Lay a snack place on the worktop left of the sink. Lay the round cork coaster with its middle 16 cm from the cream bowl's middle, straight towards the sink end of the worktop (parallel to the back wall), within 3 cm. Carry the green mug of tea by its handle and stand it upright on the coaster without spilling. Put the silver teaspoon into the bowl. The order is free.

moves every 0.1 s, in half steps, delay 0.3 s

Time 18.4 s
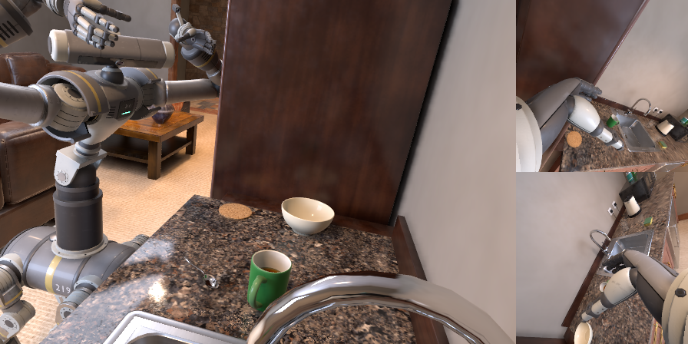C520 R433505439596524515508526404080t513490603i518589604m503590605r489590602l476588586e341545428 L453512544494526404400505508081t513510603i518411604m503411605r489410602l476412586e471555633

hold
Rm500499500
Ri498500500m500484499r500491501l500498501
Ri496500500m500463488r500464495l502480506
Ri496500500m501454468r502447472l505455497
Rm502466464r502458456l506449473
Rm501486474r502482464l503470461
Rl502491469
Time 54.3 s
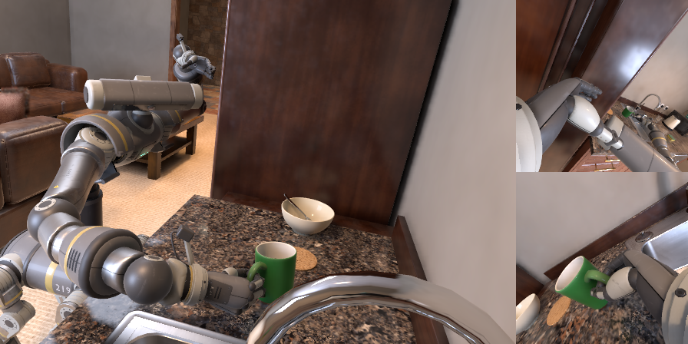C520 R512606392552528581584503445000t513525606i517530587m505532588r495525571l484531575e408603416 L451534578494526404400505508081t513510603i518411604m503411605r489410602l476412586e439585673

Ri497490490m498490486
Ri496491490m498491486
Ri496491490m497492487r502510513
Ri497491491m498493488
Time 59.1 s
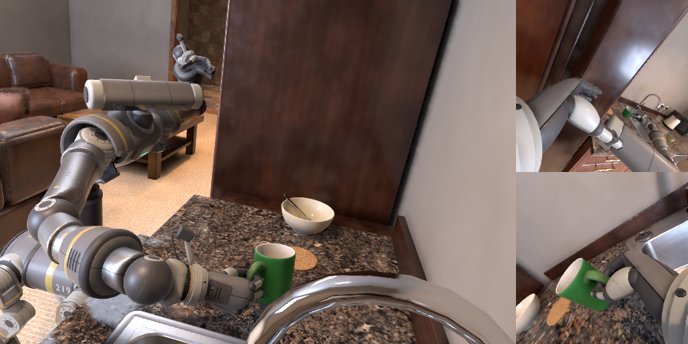C520 R512606392552528581584503445000t513524606i517529588m505531587r493524569l483530575e408603416 L451534578494526404400505508081t513510603i518411604m503411605r489410602l476412586e439585673

Ri496492488m498493489
Ri495493489m497494490
Ri497493489r498509513
Ri499493490m499495491
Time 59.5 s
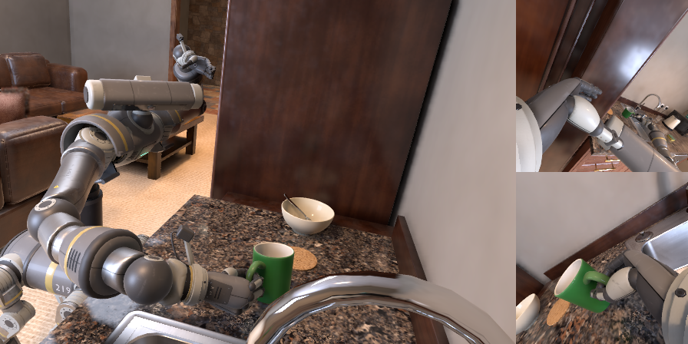C520 R512606392552528581584503445000t512524606i516528586m504530587r493524569l483530575e408603416 L451534578494526404400505508081t513510603i518411604m503411605r489410602l476412586e439585673

Ri501493491m502495491r498509513
Ri502493491m502496491
Ri502493492m503496491r500509512
Ri503493492m503496491
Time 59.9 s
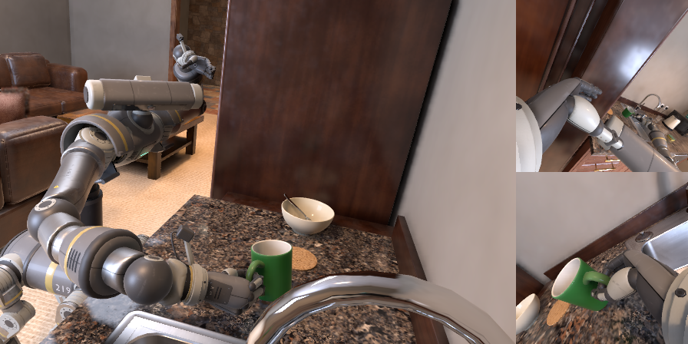C520 R512606392552528581584503445000t511525606i515528585m503530587r492525570l483531576e408603416 L451534578494526404400505508081t513510603i518411604m503411605r489410602l476412586e439585673

R500496503i502492493m503495491
R503494510503500500500i500492492m502494490
R508494519506498502500i497491492m500493489r501509513
R513494530508498506500i497490491m498493489
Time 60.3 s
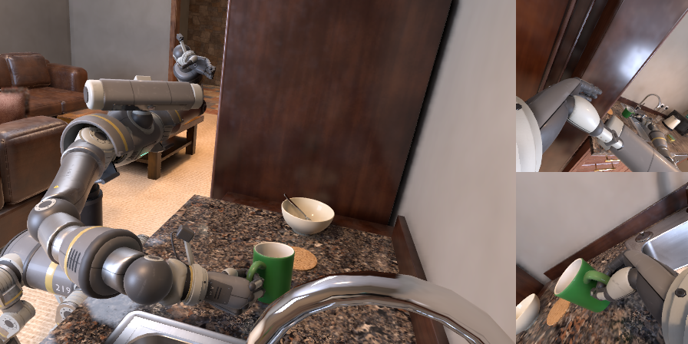C520 R512606392552528581584503445000t513525606i518529586m505531587r491525570l483531576e408603416 L451534578494526404400505508081t513510603i518411604m503411605r489410602l476412586e439585673

R519492539508498506500i496491490m498493488
R523492547509498504500i496491489m497492488
R527494555512496504500i497491488m498492487r497508512
R529498559511496506500i499492488m500491487r496508512
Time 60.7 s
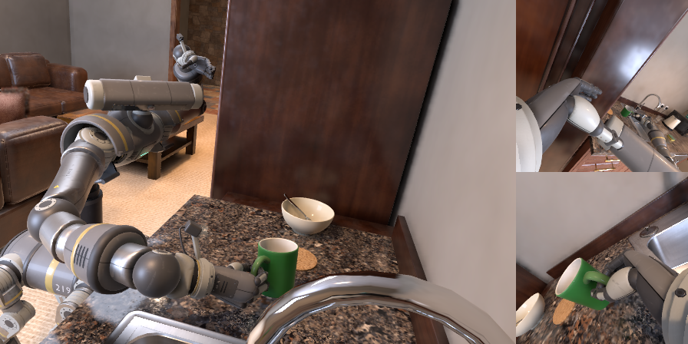C520 R514605396550527582584507446000t512524606i516528587m505531587r494525570l483531575e408603416 L451534578494526404400505508081t513510603i518411604m503411605r489410602l476412586e439585673

R529498561511498506500i502492489m503491486r497507511
R529498561509498504500i502492489r498506510
R529500561508498503500i503492489m504491486r499506510
R529504559m504492487
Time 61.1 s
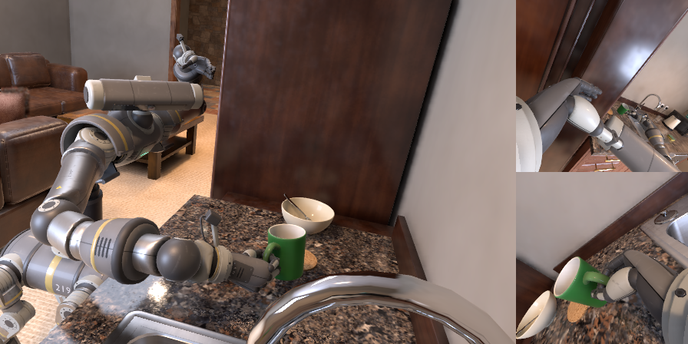C520 R520604407547523585585515449000t511524606i515528586m504531588r493526571l484531575e410604417 L451534578494526404400505508081t513510603i518411604m503411605r489410602l476412586e439585673

R525504556504498501500i501492490r500508512
R521504548i498492490m501493489r502509513
R521504543502500501500i497492491m499494490r502509513
R517508535502500501500i496492491m498495490e509498502
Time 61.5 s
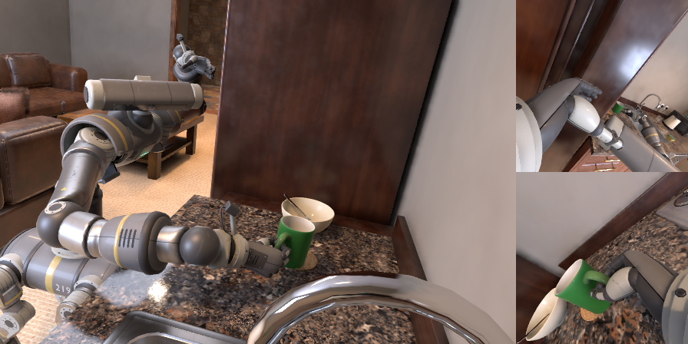C520 R526605421545520587585520451000t513524606i518528586m506530586r490524568l483530575e412605417 L451534578494526404400505508081t513510603i518411604m503411605r489410602l476412586e439585673

R511508528503500500500i496493492m498496491
R507506520m497496491
R506506515i499492491m499495491r497509513
R504502508i501492491m500494490
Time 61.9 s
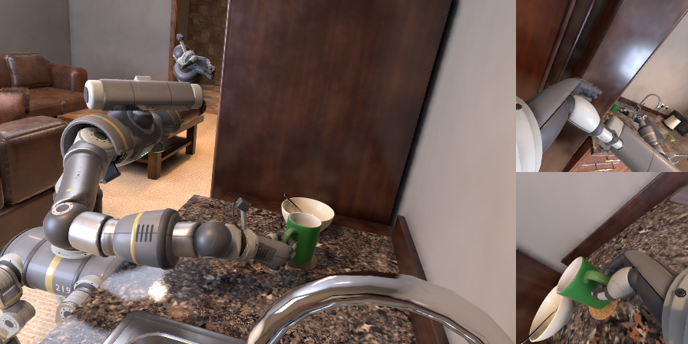C520 R531607431544520587585522452000t512525605i516528586m504531587r494525569l484530575e415605418 L451534578494526404400505508081t513510603i518411604m503411605r489410602l476412586e439585673

Ri502492491m502494489
Ri502492491m503493489r499507511
Ri503492490m503492488r500506510
Ri502492489m504492487r501506510
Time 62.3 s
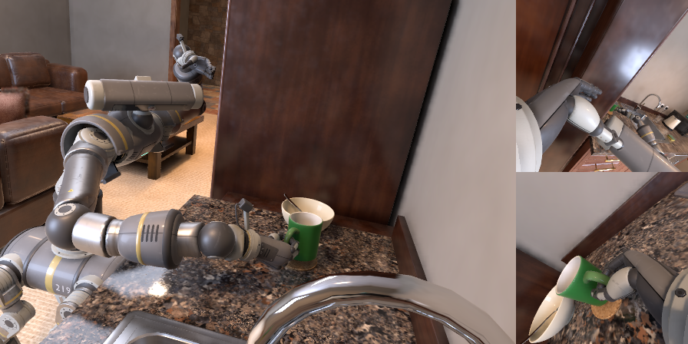C520 R533609434545519587585523452000t512524606i516528587m504532588r491526571l483531576e416606418 L451534578494526404400505508081t513510603i518411604m503411605r489410602l476412586e438585673

Ri500492489m504491487
Ri497492489m502492487r500508512
Rm499492487
Ri496492490m498492488
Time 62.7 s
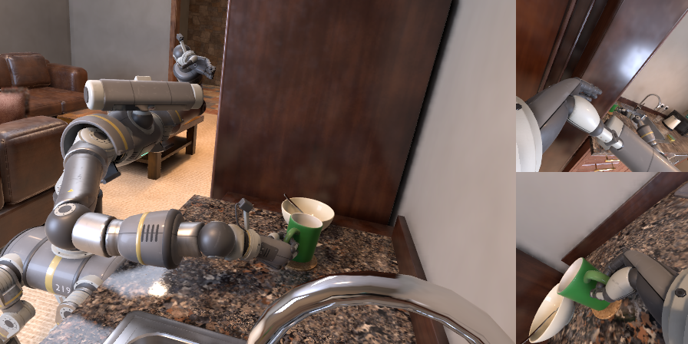C520 R533608434545519587585522452000t513523606i518528586m505531587r493524569l483530575e416606418 L451534578494526404400505508081t513510603i518411604m503411605r489410602l476412586e439585673

Ri496492490m497493488r497508513
Rm497493489r496508513
Ri499491491m498494489r497508513
Ri502492491m501494489r498509513
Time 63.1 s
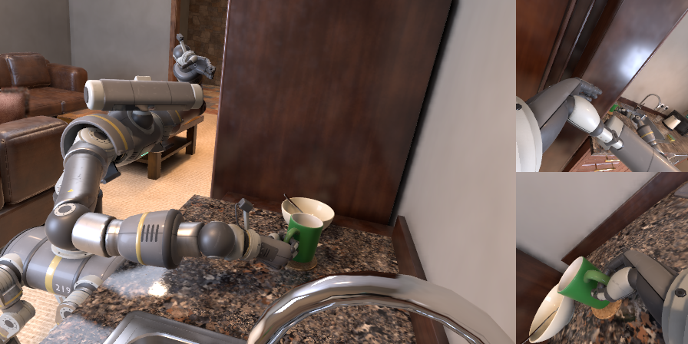C520 R533608434545519587585522452000t512525606i516528586m504530587r495525569l484530575e416606418 L451534578494526404400505508081t513510603i518411604m503411605r489410602l476412586e439585673

Ri502492492m502494490
Ri503493492m503495490r501509512
R497500500503500500500i502494493m503495490
R496504502504500501500i501494492m504495490
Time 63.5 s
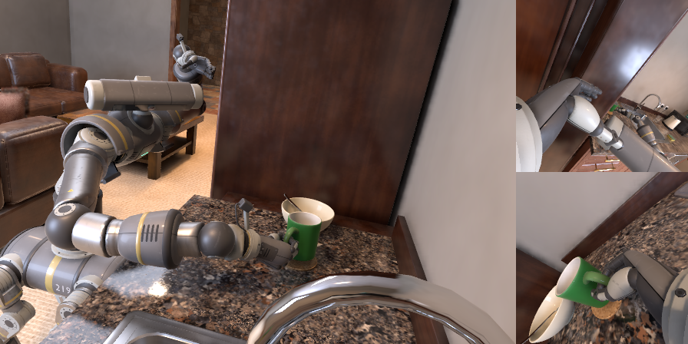C520 R533608434545519587585522452000t512525606i516527586m504530587r490525570l483531576e416606418 L451534578494526404400505508081t513510603i518411604m503411605r489410602l476412586e439585673

R495506504506500502500i499494492m503494490
R495506504506500502500i497493491m501493489
R493506502504500501500i497492490m499492488
R496510502503500502500i496492489m498491487
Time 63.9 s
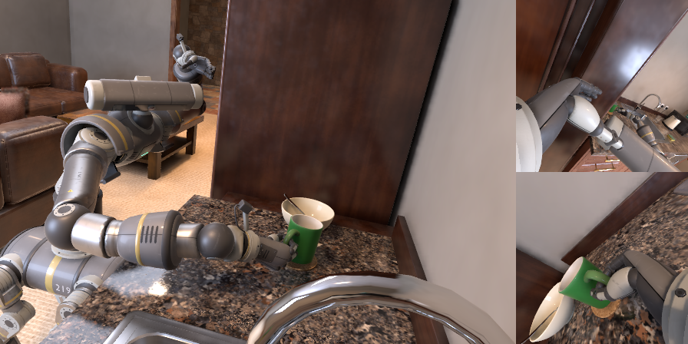C520 R532609434544518588585524452000t513525606i517529587m505532588r493525569l483531575e415606418 L451534578494526404400505508081t513510603i518411604m503411605r489410602l476412586e439585673

R497510500i496491488m497491486
R500508500i498491488m497491486
R500504500i500490489m499491486
Ri502491490m502491486r498507511
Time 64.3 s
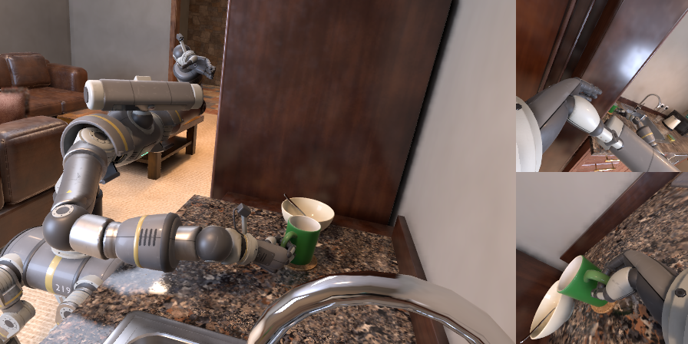C520 R531612434544517588584527453000t511524606i516529586m504531587r493526570l483531575e414607418 L451534578494526404400505508081t513510603i518411604m503411605r489410602l476412586e439585673

R499500502501500498500i502491491m503491486r498506510
Ri503492492m503491486r498506510
Ri502492493m504491487r499505510
Rt500502499i501494496m503493493
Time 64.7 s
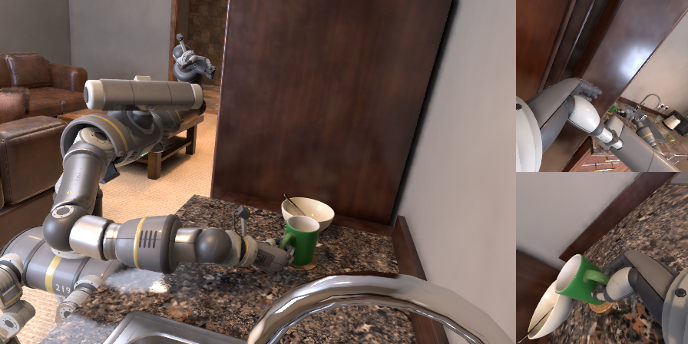C520 R531612434544517588584527453000t512524606i517527585m504531587r492526570l483531575e414607418 L451534578494526404400505508081t513510603i518411604m503411605r489410602l476412586e439585673

Rt499488499i500500504m499504508r501507511
Rt499475499i499503506m498510511r501508512
Ri499507507m499514511r500509513
Rt500486499i500508507m498516510r499508510
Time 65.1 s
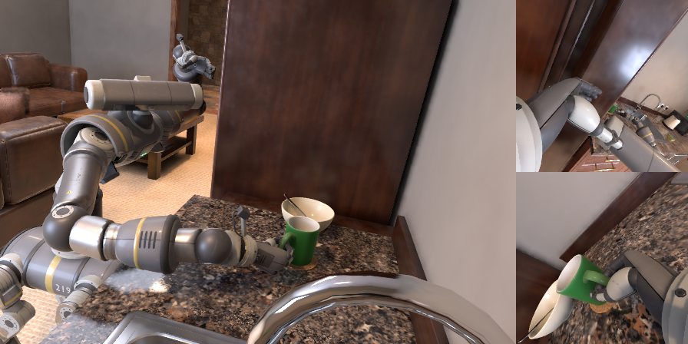C520 R531612435544516588584527453000t513522606i518526587m505530588r491524570l483531575e414607418 L451534578494526404400505508081t513510603i518411604m503411605r489410602l476412586e439585673

Ri500507506m496514508r499503505
Ri501503504m497507505r499496495
Ri501502503m500497501r500493491
Ri500502503m503492498r500495492
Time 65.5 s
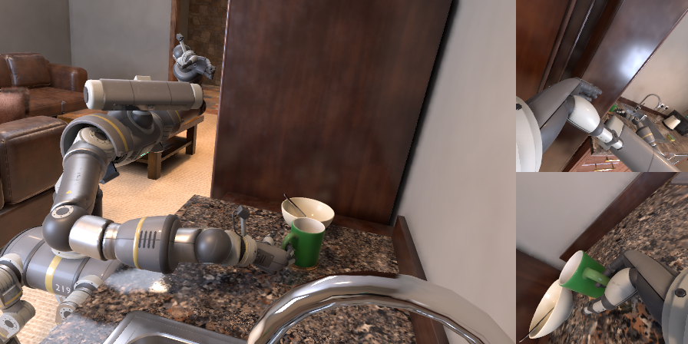C520 R531612435544516588584527453028t512499605i517535596m503545601r492531581l484531575e414607418 L451534578494526404400505508081t513510603i518411604m503411605r489410602l476412586e439585673

Ri500501501m503492497
hold
Rm500497499
hold
